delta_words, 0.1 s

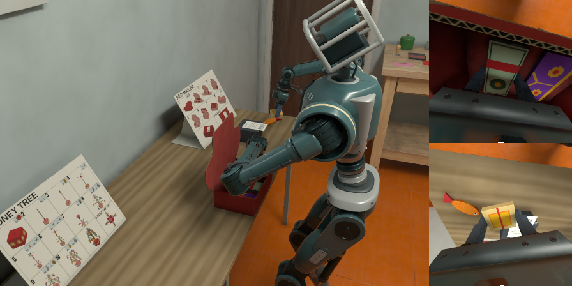R 292 851 1805, -21 98 2, -6 1 -100, 59. L 106 966 1345, -20 98 9, -39 0 -92, 60. Base. Camera 1763, -2 49 87, 100 3 0

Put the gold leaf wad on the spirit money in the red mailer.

R left 1 near 3 close 5 L right 0 open 13 B500500500
